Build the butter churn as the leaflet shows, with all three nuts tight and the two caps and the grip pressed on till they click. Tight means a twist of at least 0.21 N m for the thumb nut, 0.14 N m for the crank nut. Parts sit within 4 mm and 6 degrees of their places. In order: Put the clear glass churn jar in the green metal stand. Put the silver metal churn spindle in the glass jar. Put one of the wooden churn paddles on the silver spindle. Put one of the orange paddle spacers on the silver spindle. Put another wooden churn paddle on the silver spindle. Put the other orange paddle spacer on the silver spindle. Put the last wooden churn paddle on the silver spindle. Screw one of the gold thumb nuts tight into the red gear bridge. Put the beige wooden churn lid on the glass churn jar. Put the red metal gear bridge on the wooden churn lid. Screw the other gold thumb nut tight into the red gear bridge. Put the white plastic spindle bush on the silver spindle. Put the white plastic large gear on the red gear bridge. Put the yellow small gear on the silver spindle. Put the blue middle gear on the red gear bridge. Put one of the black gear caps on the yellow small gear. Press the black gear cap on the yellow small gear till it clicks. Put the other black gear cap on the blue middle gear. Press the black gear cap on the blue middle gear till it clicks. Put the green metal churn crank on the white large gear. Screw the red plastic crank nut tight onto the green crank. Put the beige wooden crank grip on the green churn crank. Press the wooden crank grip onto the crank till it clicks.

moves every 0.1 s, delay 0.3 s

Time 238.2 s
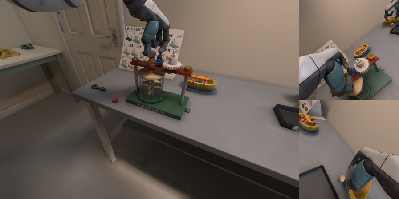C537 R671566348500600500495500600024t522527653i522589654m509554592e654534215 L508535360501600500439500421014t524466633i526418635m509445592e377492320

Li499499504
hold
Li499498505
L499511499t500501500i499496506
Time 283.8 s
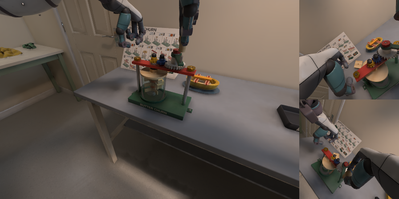C537 R526514337501600500515500599009t523536653i524577655m509556579e619489258 L486531376500600500444501417021t524471633i526413635m509446592e364502313

hold
R502503500503500501500
R503506499505500502500
R503509499505500502500
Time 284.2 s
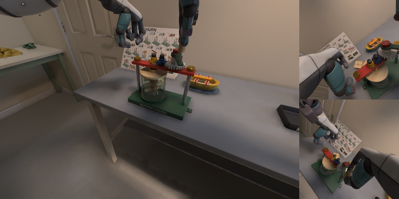C537 R526514337500600500515500599009t523536653i524577655m509556579e619490258 L486531376500600501444501417021t524471633i526413635m509446592e364502313

R502509499503500501500
R500510500
R499510501
R500510501
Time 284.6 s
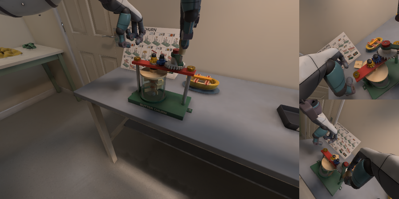C537 R526516337498600505515495599009t523536653i524577655m509556579e622492256 L486530376500600501444501417021t524471633i526413635m509446592e364503313

R500509501
hold
R500502500
Rt502517495
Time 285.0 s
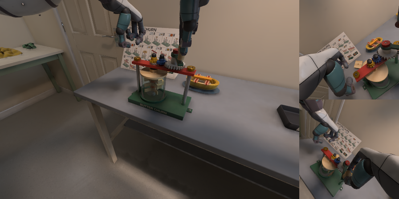C537 R526520337498600506515494599009t523536653i524577655m509556579e623495256 L486531376500600500444501417021t524471633i526413635m509446592e364502313

hold
R502500500
R508500501
R515500501500500502500
R519499503e513506488
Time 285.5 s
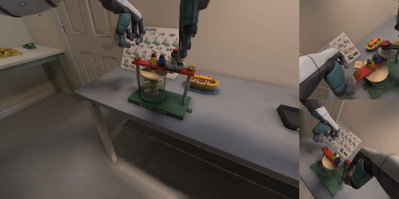C537 R526521338498600506515494599009t523537653i524577655m509556579e623496257 L486531376500600501444501417021t524471633i526413635m509446592e364502313

R520499506499500502500e511506490
R518499509498499502500e508506493
R516500511498500502500e508508495
R516501512498500502500e505506497
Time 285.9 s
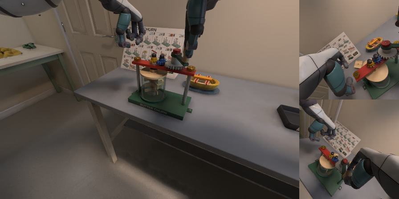C537 R532521338497600506515494599009t523537653i524577655m509556579e627498254 L486531376500600500444501417021t524471633i526413635m509446592e364503313

R515500514498500501500
R512500514498500501500
R509500513
R505500508499500500500
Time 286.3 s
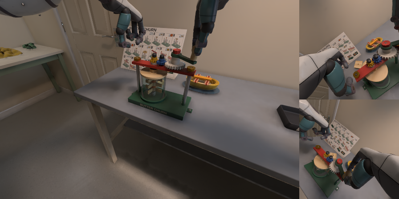C537 R539522342494600503515498599009t523537653i524577655m509556579e630500252 L486531376500600501444501417021t524471633i526413635m509446592e364502313

hold
hold
hold
Rt501513497i501486496
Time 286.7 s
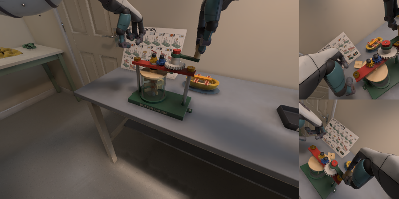C537 R543522347492600501515500599009t523537653i524577655m509556579e629502253 L486531376500600500444501417021t524471633i526413635m509446592e364503313

Rt500504499i500495499
Rt500499500i501500500
Ri501500500
Ri500501500
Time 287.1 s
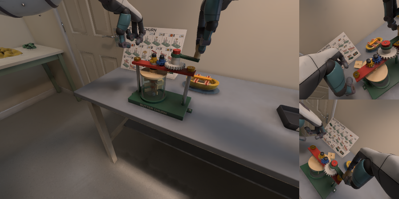C537 R543522347493600501515500599009t523537653i524577655m509556579e629502253 L486531376500600501444501417021t524471633i526413635m509446592e364503313

Rt500499500
Rt500497500i499503500
Rt500494500i499508499m500499504
Ri499507499m500498508
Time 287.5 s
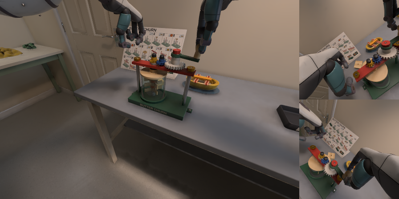C537 R543522347493600501515500599012t522535653i524579656m509556579e629502253 L486531376500600501444501417021t524471633i526413635m509446592e364503313

Rt499498500i499503499m500498509
R500499500t499501500m500500509
R500491500500500499500
R500483499500500497500m500500503
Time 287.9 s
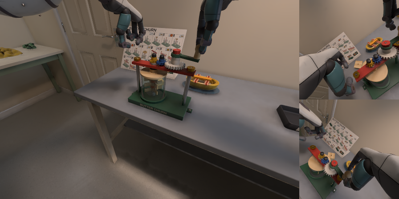C537 R543522347493600501515500599020t522530653i523585655m509555583e629502253 L486531376500600501444501417021t524471633i526413635m509446592e364503313

R498482498500500495500m500500502
R497488498499500494500
R497495499499500496500
hold
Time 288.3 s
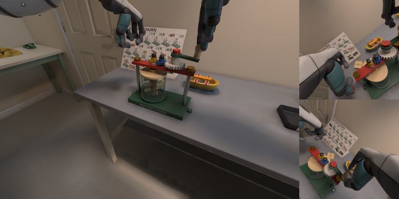C537 R543518347494600501515500599019t521530653i523586654m509554591e628500253 L486531376500600500444501417021t524471633i526413635m509446592e364503313

hold
R501500500
Rt500502500
Rt500505500i500497500
